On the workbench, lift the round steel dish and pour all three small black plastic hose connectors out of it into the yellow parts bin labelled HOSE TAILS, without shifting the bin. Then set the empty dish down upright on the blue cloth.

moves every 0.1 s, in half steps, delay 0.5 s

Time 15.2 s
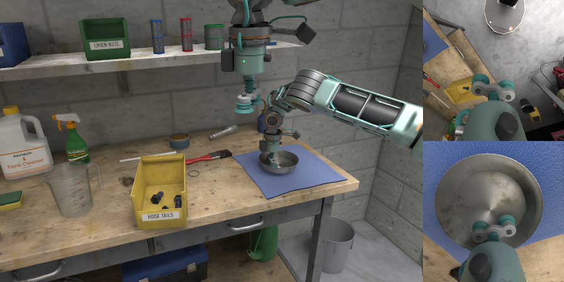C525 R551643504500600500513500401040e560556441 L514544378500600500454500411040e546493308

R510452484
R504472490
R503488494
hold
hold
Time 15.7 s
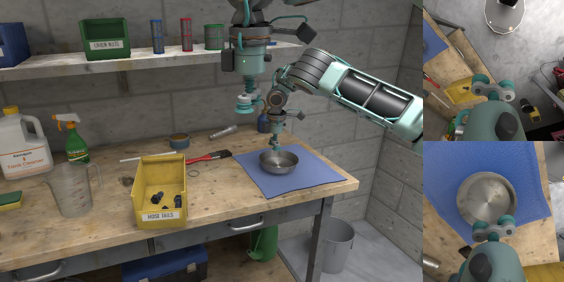C525 R553624501500600500513500401040e560543436 L514544378500600500454500411040e546493308

hold
hold
R501500501
R503500503
hold
hold
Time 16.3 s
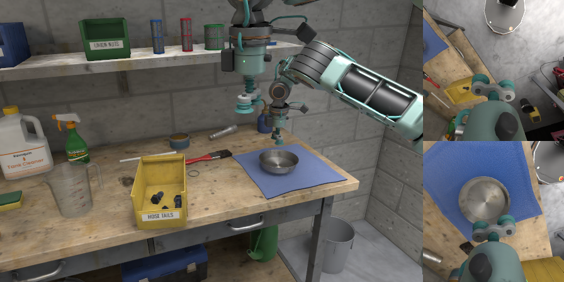C525 R554617499500600500513500401040e559538433 L514544378500600500454500411040e546493308

R500500500
hold
hold
hold
hold
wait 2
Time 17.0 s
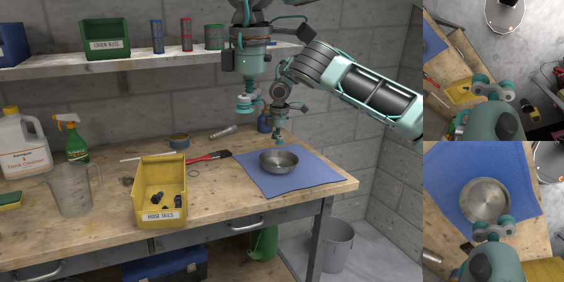C525 R554617499500600500513500401040e560539433 L514544378500600500454500411040e546493308

hold
hold
hold
hold
hold
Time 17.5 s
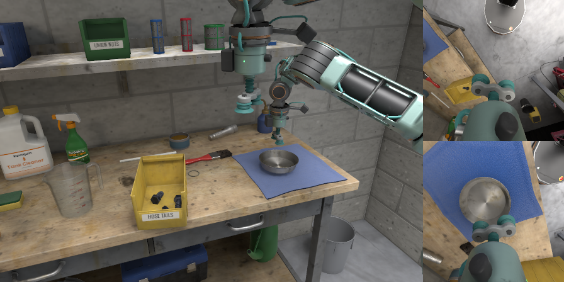C525 R554617499500600500513500401040e560539433 L514544378500600500454500411040e546493308

done
